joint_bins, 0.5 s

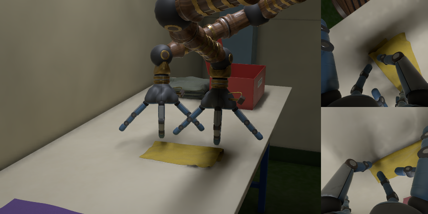R joints 54 71 -110 93 82 -66 -70, 636 -242 47, -9 23 -97, -35 91 24, 27, tips 0 -23 179, 146 0 158, 0 23 179, -146 0 158. L joints -20 77 -114 77 87 -77 22, 429 -248 48, -4 24 -97, -19 95 24, 27, tips 0 23 179, 146 0 158, 0 -23 179, -147 0 157. Torso joints 453. Base. Camera 93 1127 589, 35 -89 -29, -93 -37 -1

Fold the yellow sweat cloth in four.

130 137 132 135 135 124 129 34 128 128 128 128 128 128 128 128 128 128 128 128 128 136 131 135 134 124 132 34 128 128 128 128 128 128 128 128 128 128 128 128 129 128 128 128
